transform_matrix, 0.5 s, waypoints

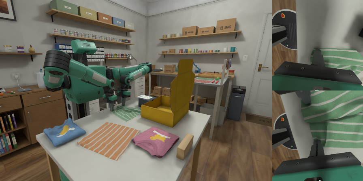R 378 13 14, 1 11 -99, 100 1 1, 2. L 371 145 16, -1 -12 -99, 100 0 -1, 0. Base. Camera 1094 -590 401, -60 76 -25, 78 62 0
right matrix: -0.011 1.000 0.010 0.378 0.994 0.010 0.109 0.013 0.109 0.011 -0.994 0.014; gripper: 0.002
left matrix: -0.001 1.000 -0.006 0.371 0.993 0.000 -0.121 0.145 -0.121 -0.006 -0.993 0.016; gripper: 0.000
base: 0.000 0.000 0.000

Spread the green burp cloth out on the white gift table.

right matrix: -0.009 1.000 0.008 0.378 0.994 0.008 0.111 0.013 0.111 0.009 -0.994 0.011; gripper: 0.001
left matrix: -0.001 1.000 -0.008 0.372 0.996 0.001 -0.094 0.144 -0.094 -0.008 -0.996 0.029; gripper: 0.022
